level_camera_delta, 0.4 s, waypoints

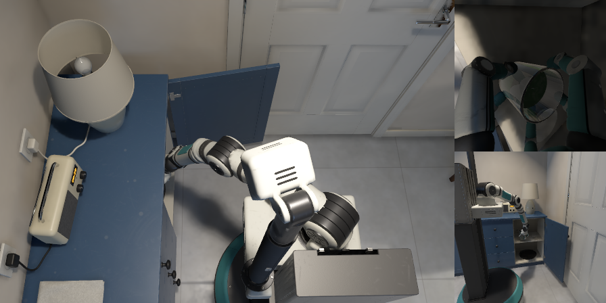R -294 1744 631, -60 79 -10, -39 -19 90, 81, tips 0 -46 146, 52 -17 146, 32 44 147, -25 38 146, -51 -16 146. Camera 2237, 2 91 40, 100 -3 0

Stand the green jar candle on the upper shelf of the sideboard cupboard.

R502502499500500500505t500496500i503499500m501502500r498502500l496498500
